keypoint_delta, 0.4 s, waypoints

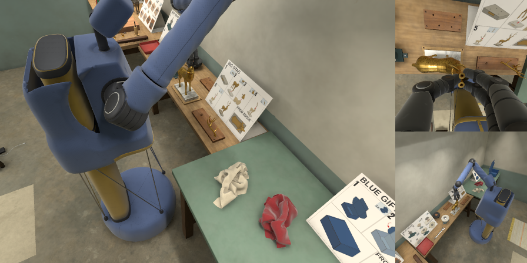R -26 724 1252, 4 99 -11, 44 -12 -89, 2, tips 0 -12 175, 15 13 178, -15 13 178. Base. Camera 1773, 2 72 69, 100 -2 0

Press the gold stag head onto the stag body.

R500512499501500496497501504t500528484i500474488m500474488 B500500500
